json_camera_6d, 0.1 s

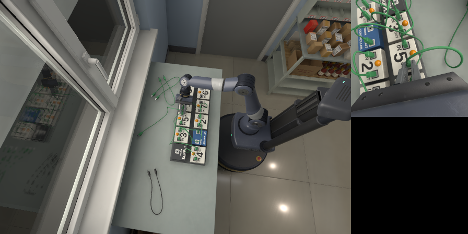R 49 -35 1190, -8 84 54, -99 -13 5, 12. Base. Camera 1935, -1 -38 -93
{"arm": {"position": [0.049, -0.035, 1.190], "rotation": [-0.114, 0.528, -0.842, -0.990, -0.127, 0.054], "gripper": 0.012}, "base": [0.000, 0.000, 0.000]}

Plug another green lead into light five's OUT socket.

{"arm": {"position": [0.049, -0.034, 1.193], "rotation": [-0.115, 0.530, -0.840, -0.991, -0.126, 0.056], "gripper": 0.000}, "base": [0.000, 0.000, 0.000]}
